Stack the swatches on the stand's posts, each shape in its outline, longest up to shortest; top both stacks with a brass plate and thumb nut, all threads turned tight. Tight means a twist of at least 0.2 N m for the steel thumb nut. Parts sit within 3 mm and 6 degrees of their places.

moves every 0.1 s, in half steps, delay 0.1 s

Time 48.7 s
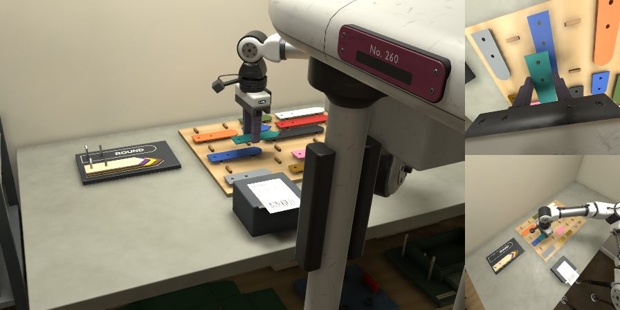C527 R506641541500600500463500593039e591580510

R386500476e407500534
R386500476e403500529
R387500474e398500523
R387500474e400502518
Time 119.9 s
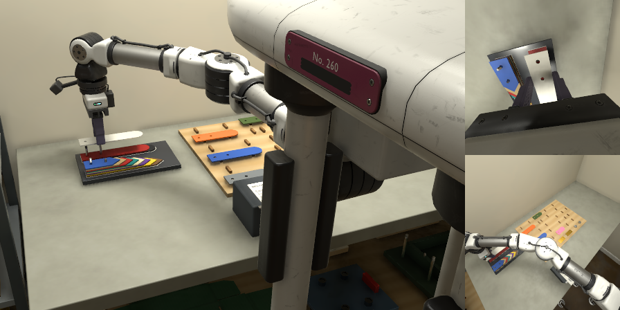C527 R416643542500600500464500593039e497589502

R498510499500498500500
R500512500
R500512500
R500512500
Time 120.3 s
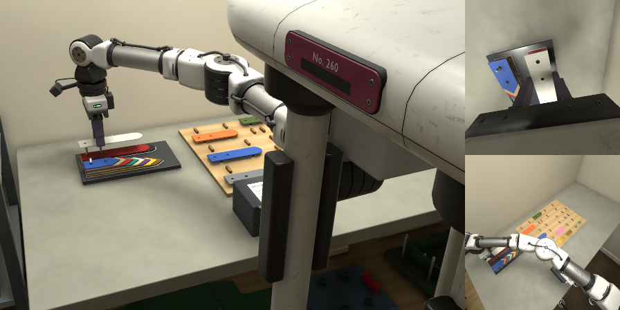C527 R416645542500600500463500593039e497590502

R500512500
R500510500
R500512500
R498514501
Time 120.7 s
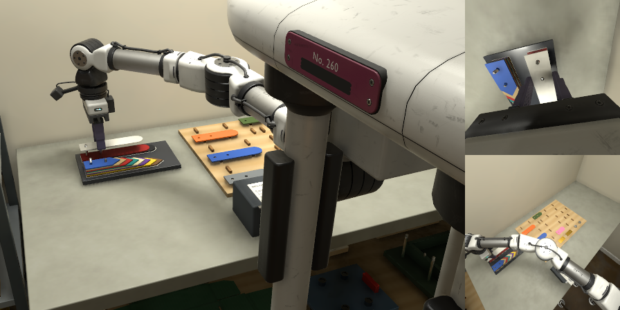C527 R416647542500600500463500593039e497591502

R498512499
R498512499
R498514499
R500512500
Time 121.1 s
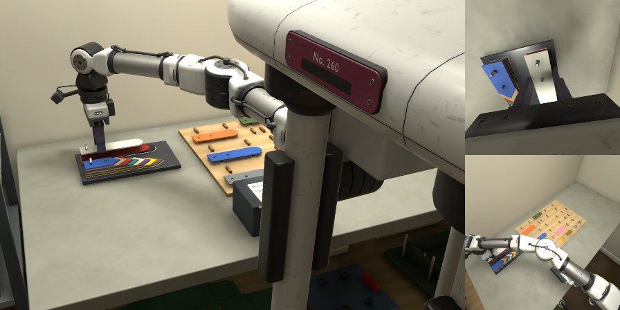C527 R416650542500600500463500593039e497593502

R498512499
R498512501e499496498
R498510501500500500511e499500498
R498506499
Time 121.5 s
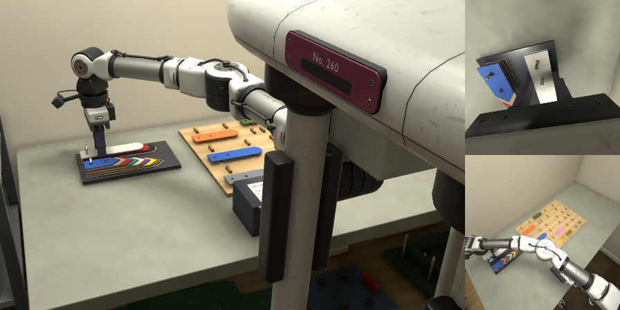C527 R416652542500600500463500593039e497593502

hold
R499502502
hold
hold
